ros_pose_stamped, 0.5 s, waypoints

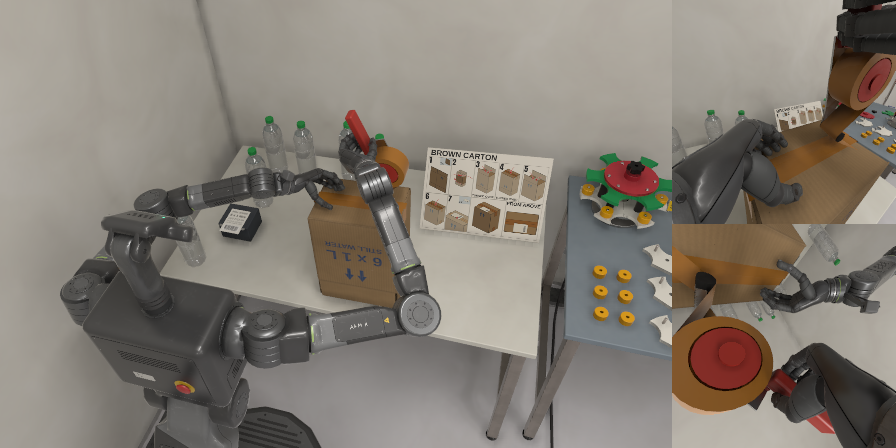R 572 -311 1337, 99 -7 8, 10 87 -48, 16, tips 17 31 124, 21 63 126, 4 61 126, -13 59 121, -27 58 109. L 556 -212 1139, -1 -72 -69, -96 21 -20, 58, tips 16 -10 125, 21 -83 125, 4 -83 125, -12 -84 122, -28 -86 109. Base. Camera -513 -607 2228, 64 24 -73, 27 -96 -7
right_pose: {position: {x: 0.5719, y: -0.3111, z: 1.3370}, orientation: {x: -0.147, y: 0.661, z: -0.206, w: 0.707}}
right_gripper: {position: 0.0158}
right_thumb: {thumb_x: 0.0165, thumb_y: 0.0311, thumb_z: 0.1235}
right_index: {index_x: 0.0210, index_y: 0.0628, index_z: 0.1259}
right_middle: {middle_x: 0.0042, middle_y: 0.0609, middle_z: 0.1255}
right_ring: {ring_x: -0.0129, ring_y: 0.0591, ring_z: 0.1213}
right_little: {little_x: -0.0273, little_y: 0.0585, little_z: 0.1089}
left_pose: {position: {x: 0.5562, y: -0.2122, z: 1.1395}, orientation: {x: 0.545, y: -0.740, z: 0.314, w: 0.239}}
left_gripper: {position: 0.0576}
left_thumb: {thumb_x: 0.0157, thumb_y: -0.0104, thumb_z: 0.1247}
left_index: {index_x: 0.0208, index_y: -0.0827, index_z: 0.1255}
left_middle: {middle_x: 0.0041, middle_y: -0.0832, middle_z: 0.1253}
left_ring: {ring_x: -0.0125, ring_y: -0.0838, ring_z: 0.1217}
left_little: {little_x: -0.0277, little_y: -0.0859, little_z: 0.1093}
base: {forward: 0.0000, left: 0.0000, turn_left: 0.000}

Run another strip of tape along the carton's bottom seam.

right_pose: {position: {x: 0.5720, y: -0.2880, z: 1.3083}, orientation: {x: -0.200, y: 0.665, z: -0.210, w: 0.688}}
right_gripper: {position: 0.0010}
right_thumb: {thumb_x: 0.0085, thumb_y: 0.0581, thumb_z: 0.1125}
right_index: {index_x: 0.0203, index_y: 0.0467, index_z: 0.1205}
right_middle: {middle_x: 0.0042, middle_y: 0.0499, middle_z: 0.1205}
right_ring: {ring_x: -0.0117, ring_y: 0.0544, ring_z: 0.1196}
right_little: {little_x: -0.0274, little_y: 0.0589, little_z: 0.1085}
left_pose: {position: {x: 0.5573, y: -0.2104, z: 1.1272}, orientation: {x: 0.553, y: -0.737, z: 0.305, w: 0.240}}
left_gripper: {position: 0.0581}
left_thumb: {thumb_x: 0.0088, thumb_y: -0.0100, thumb_z: 0.1237}
left_index: {index_x: 0.0208, index_y: -0.0825, index_z: 0.1254}
left_middle: {middle_x: 0.0041, middle_y: -0.0829, middle_z: 0.1252}
left_ring: {ring_x: -0.0145, ring_y: -0.0764, ring_z: 0.1215}
left_little: {little_x: -0.0278, little_y: -0.0858, little_z: 0.1094}
